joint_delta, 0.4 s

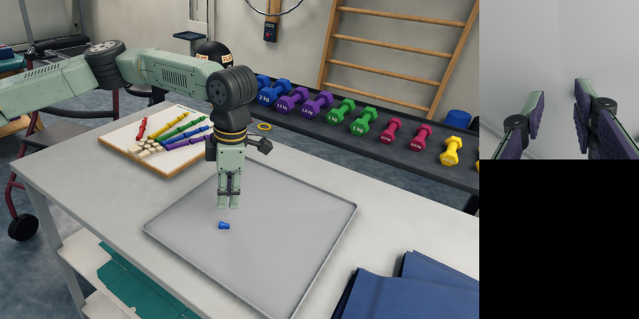R joints 23 105 90 72 76 95 -48, 536 -524 72, 0 1 -100, -73 -68 -1, 30. Torso joints 569. Base. Camera 126 -839 511, 68 48 -55, 60 -80 5

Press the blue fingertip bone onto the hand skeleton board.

R538487508483513489541500 B500500500
